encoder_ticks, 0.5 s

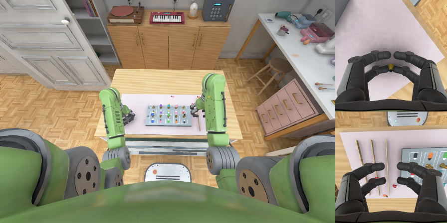R joints -2 -28 80 60 112 157 24, 435 -186 111, -8 0 -100, 0 100 0, 23, tips 19 -20 131, 18 19 130, -18 20 130, -18 -20 130. L joints 15 -7 30 85 119 153 54, 427 277 12, -9 -8 -99, -68 74 0, 4, tips 18 12 129, 18 -8 129, -18 -12 131, -18 11 130. Torso joints 739. Base. Camera 98 2 748, 48 1 -87, 2 -100 0
2028,1728,2962,2728,3323,3837,2319,23,19,-20,131,18,19,130,-18,20,130,-18,-20,130,2222,1972,2390,3019,3406,3789,2666,4,18,12,129,18,-8,129,-18,-12,131,-18,11,130,739,0,0,2048

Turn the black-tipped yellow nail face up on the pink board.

2028,1727,2962,2728,3323,3837,2319,23,19,-21,130,18,19,130,-18,20,130,-18,-19,130,2222,1911,2547,2962,3294,3914,2556,4,18,12,129,18,-9,128,-18,-9,129,-18,8,129,739,0,0,2048
